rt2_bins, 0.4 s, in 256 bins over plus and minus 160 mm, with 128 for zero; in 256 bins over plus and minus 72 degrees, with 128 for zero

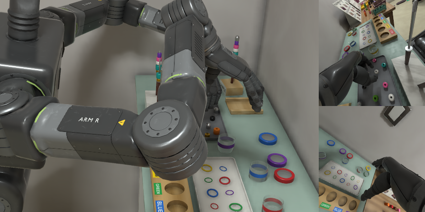R 471 -98 1055, 0 0 -100, 100 0 0, 96, tips 15 -12 123, 21 106 124, 4 106 125, -13 107 122, -28 104 102. L 473 283 813, -17 -3 -99, -17 98 0, 12, tips 15 -28 124, 15 -67 125, 7 -44 74, -10 -40 66, -21 -39 59. Base. Camera 235 -1071 1584, 8 87 -48, 100 -7 4

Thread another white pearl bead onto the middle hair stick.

0 128 128 128 128 128 128 0 128 128 128 128 128 128 128 128 128 128 128 128 128 128 128 128 123 107 128 128 128 225 128 126 128 128 128 128 128 128 128 128 128 128 128 128 128 128 128 128
